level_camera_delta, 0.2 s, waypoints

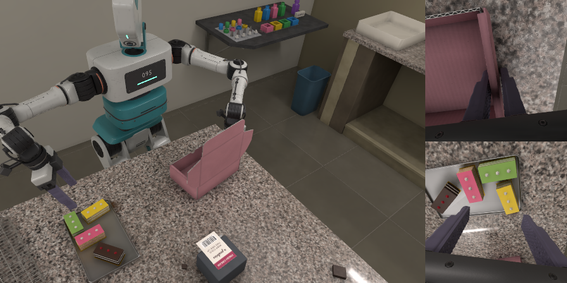R -400 867 681, 31 95 8, -29 1 96, 88. L 129 1021 1027, -1 100 -1, 71 1 70, 16. Base. Camera 1044, 4 67 74, 100 -6 0

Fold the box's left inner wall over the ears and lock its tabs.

R512507515499482502466 L500498500500500501512 B500500500
